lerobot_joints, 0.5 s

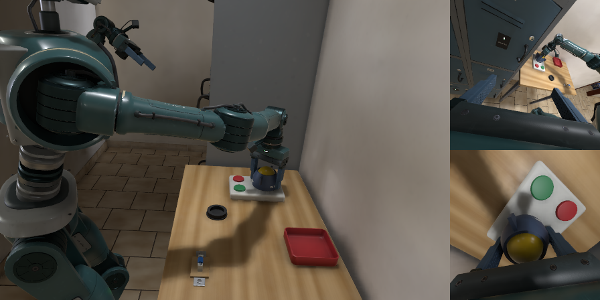R joints 79 11 -91 53 -96 81 -166, 584 -86 905, -1 0 -100, -48 88 1, 80. L joints -25 56 72 128 -65 89 -1, 308 366 1190, 60 -58 -55, -51 -81 29, 110. Torso joints 444. Base. Camera 67 -835 1386, 40 83 -40, 91 -41 7
{"right_j1.pos": 79.3, "right_j2.pos": 11.3, "right_j3.pos": -91.3, "right_j4.pos": 52.7, "right_j5.pos": -95.9, "right_j6.pos": 81.1, "right_j7.pos": -166.5, "right_grip.pos": 73, "left_j1.pos": -25.0, "left_j2.pos": 56.4, "left_j3.pos": 71.7, "left_j4.pos": 128.3, "left_j5.pos": -64.5, "left_j6.pos": 89.2, "left_j7.pos": -0.8, "left_grip.pos": 100, "t1.pos": 444.2, "forward.pos": 0.0, "left.pos": 0.0, "turn_left.pos": 0.0}

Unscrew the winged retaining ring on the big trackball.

{"right_j1.pos": 79.4, "right_j2.pos": 11.2, "right_j3.pos": -91.3, "right_j4.pos": 52.6, "right_j5.pos": -95.9, "right_j6.pos": 81.3, "right_j7.pos": -167.0, "right_grip.pos": 99, "left_j1.pos": -25.0, "left_j2.pos": 56.4, "left_j3.pos": 71.7, "left_j4.pos": 128.3, "left_j5.pos": -64.6, "left_j6.pos": 89.2, "left_j7.pos": -0.8, "left_grip.pos": 100, "t1.pos": 444.3, "forward.pos": -0.2, "left.pos": -0.1, "turn_left.pos": 0.0}
